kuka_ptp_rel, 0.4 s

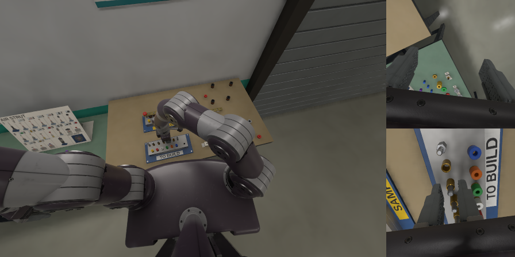R joints -46 43 43 66 0 28 -52, 354 119 79, 0 0 -100, -99 -14 0, 24. L joints 91 10 6 127 0 36 -28, 56 484 309, 0 -1 -100, -89 45 -1, 94. Torso joints 860. Base. Camera 5 -3 867, 46 -5 -89, -9 -100 0

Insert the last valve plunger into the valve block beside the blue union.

R: PTP_REL {A1 5.20, A2 -9.93, A3 2.43, A4 8.24, A5 0.06, A6 -0.76, A7 -5.25}
L: PTP_REL {A1 -0.05, A2 -0.16, A3 -0.01, A4 0.15, A5 -0.02, A6 -0.01, A7 0.06}
